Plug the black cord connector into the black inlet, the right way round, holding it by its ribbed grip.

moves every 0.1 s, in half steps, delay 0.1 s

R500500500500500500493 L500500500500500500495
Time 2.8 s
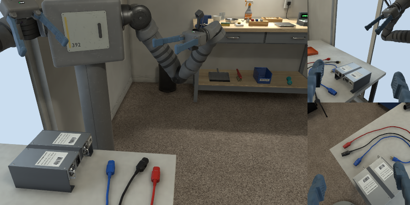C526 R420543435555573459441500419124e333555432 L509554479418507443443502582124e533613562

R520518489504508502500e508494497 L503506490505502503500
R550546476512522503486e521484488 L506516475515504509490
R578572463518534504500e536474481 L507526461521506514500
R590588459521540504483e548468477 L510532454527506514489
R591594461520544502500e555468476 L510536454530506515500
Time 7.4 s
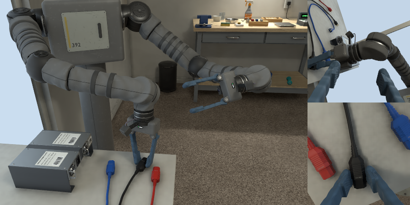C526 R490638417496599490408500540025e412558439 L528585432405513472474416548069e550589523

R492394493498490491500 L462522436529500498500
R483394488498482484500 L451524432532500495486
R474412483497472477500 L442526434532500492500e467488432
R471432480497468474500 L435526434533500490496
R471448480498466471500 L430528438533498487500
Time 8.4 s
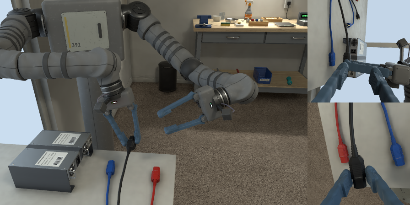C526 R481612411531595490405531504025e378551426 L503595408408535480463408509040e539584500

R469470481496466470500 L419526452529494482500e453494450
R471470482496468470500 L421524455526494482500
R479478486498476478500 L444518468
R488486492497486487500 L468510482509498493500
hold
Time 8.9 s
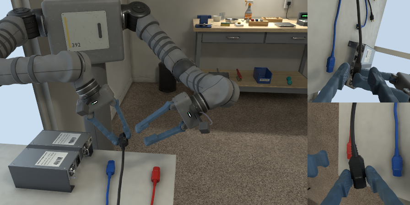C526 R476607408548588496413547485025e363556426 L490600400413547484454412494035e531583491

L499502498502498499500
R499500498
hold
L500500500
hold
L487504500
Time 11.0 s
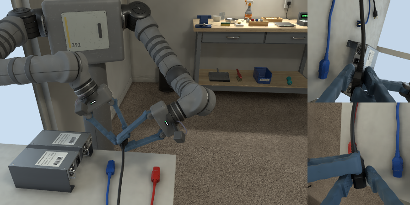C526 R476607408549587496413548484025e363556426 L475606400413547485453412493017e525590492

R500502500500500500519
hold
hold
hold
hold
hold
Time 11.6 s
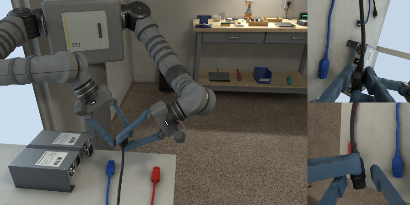C526 R476607408549587496413547484044e362556426 L475606401413547485453412493017e525590492

R495494509
R486480527
R469456538
R453426537498500501500
R441422539493502508500 L498506501501494494500
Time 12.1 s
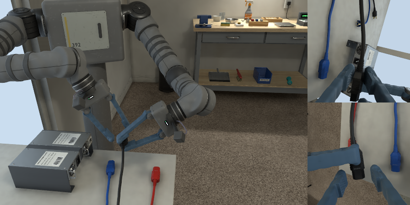C526 R472601412549587495413547484044e358553426 L475606401413547485453412493017e525590492

R442442546482504516500 L495514504501484482500e499528524
R445470556474506526504 L493520508500474472500e500542538
R449490561470506529500 L493522511501468466500e501544543
R451498564466508532506 L494524512501466463500e502538542
R453502566466508532500 L493524513501466463500
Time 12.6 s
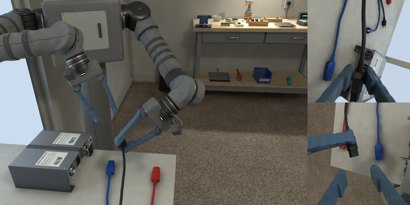C526 R461594422536591479407532481050e355541425 L474610402426562473441421484017e525597499

R453502566465508533500 L492524512504464463500
R453502566465508533500 L493522511505464465500e521500517
R453502563465508533505 L492522509510462467500e532480505
R454500564465510533500e604408512 L492520506512462467500e541460490
R453500563465510533500e620392525 L491518505516462472500e535450477
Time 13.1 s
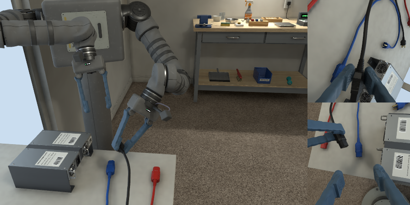C526 R451595437513588453402505482055e369526425 L472615404454580461430441461017e528597502

R451500564465510533500e636384540 L491516502519460475500e528440465
R451500564465510533505e645398554 L491516502521460478500e521434455
R451500564465508533500e653410567 L490514500524458481500e512426447
R460498552470508526500e631432565 L490512497525458483500e501422440
R472498532e587456548 L489510496526458484500e493420437
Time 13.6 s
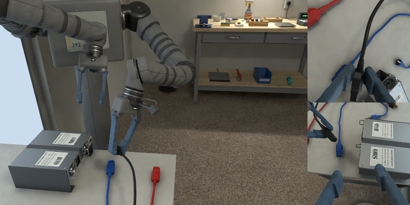C526 R442594449493574434402481489060e397506435 L470618404477591465437458434017e532584493

R486498514e540480525 L491510495528458488500e483418437
R495500504498502504500 L489508493530458489500e476418437
L489508493529458492500e469418438
L488506492529458492500e461420441
R500500500 L488506492529458492500e454430445
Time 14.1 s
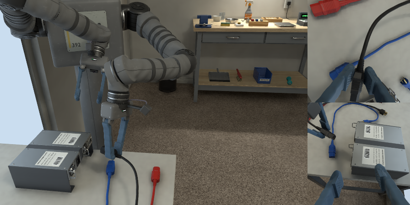C526 R441594450490573432403479491060e403503439 L468620403490597478455475414017e528568481

L487504493529458492500e446436448
L485506494529458492500e439446452
L478510495528460490500e428458455
L465518497525464493500
L448528503516474495500
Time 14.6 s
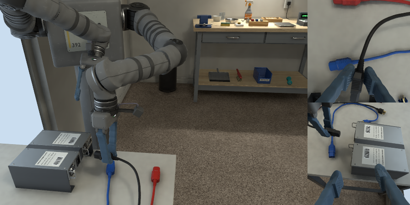C526 R441594450490573432403479491060e402503439 L464622401498600496480496402017e515558471

L447530504
L463522504503494498500
hold
hold
hold
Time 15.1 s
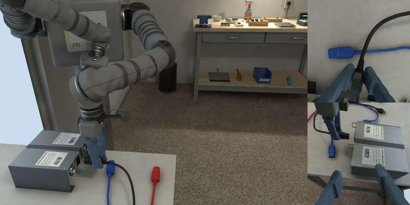C526 R441594450490573432403479491060e402503439 L457626402500600500486500401017e508559468

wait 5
L488500502500498500500
L477502503503496500500
L472502504
L477502503
L484500502500498500500
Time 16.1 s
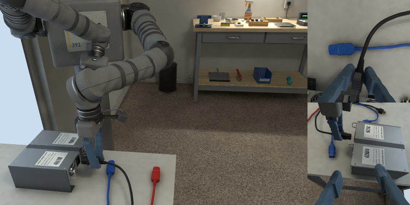C526 R441594450490573432403479491060e402503439 L454626402499600501488501401017e505559468

L488500502
L487500503
L488498502
L491498502
hold
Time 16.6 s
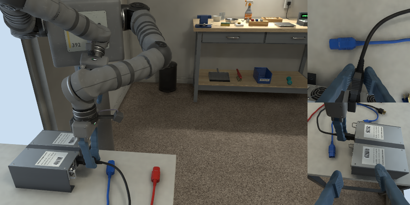C526 R441594450490573432403479491060e402503439 L451626403500600501488501401017e504559467

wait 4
L497498500
hold
hold
L488498502
L481498502
L472498504
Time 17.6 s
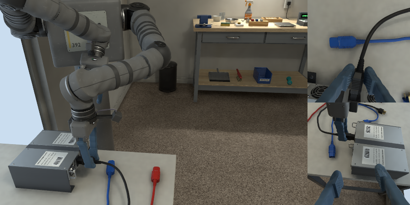C526 R441594450490573432403479491060e402503439 L451626403500600501488501401017e503559467

L468498505500500503500
L467498506
L464500506501500504500
L464498506
L464498506
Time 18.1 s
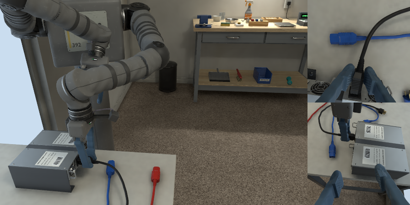C526 R441594450490573432403479491060e402503439 L448626403500600501489501401017e501559467

hold
hold
L480498503
L488498502
L496498501500502503500
L503496500
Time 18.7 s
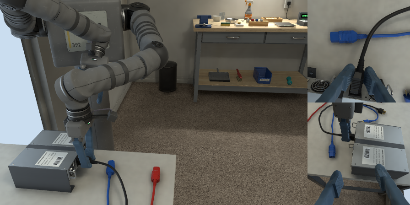C526 R441594450490573432403479491060e402503439 L448626403500600501489501401017e501559467

L504496499
hold
R500500500
L504496499500500500500
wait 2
L500496500
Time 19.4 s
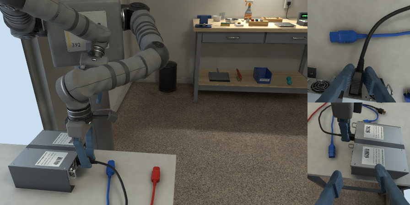C526 R441594450490573432403479491060e402503439 L448626403499600501488501401017e502559467

L498496501500500500522
R501500502
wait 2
R500500500 L500500500
hold
L500496500
L504462499
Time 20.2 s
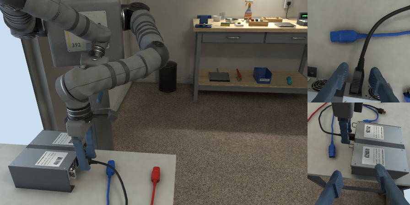C526 R441594450490573432403479491060e402503439 L448626403499600501488501401039e502559467

L510424500497500500506
L519394505488500502500
L527382512478500505515
L534380517471500505500e594464525
L536386520468500505500
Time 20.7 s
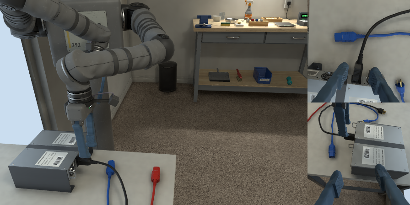C526 R441594450490573432403479491060e402503439 L451609404498600493488493401052e512551468

L525416516475500504500
L515454509
hold
hold
hold
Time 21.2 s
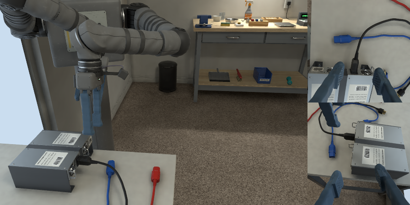C526 R441594450490573432403479491060e402503439 L455597406496598480488480403054e521548471

hold
hold
hold
hold
hold
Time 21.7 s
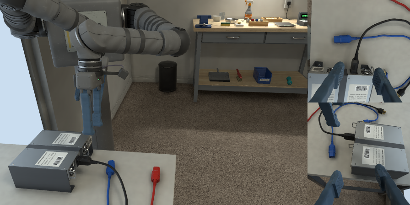C526 R441594450490573432403479491060e402503439 L455597406496598480488480403054e521548471

L502500499
L502502499
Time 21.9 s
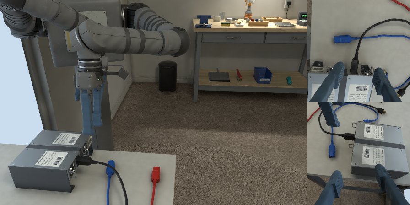C526 R441594450490573432403479491060e402503439 L455597406496598480488480403054e521548471

hold
hold
L500500500
hold
hold
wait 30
done
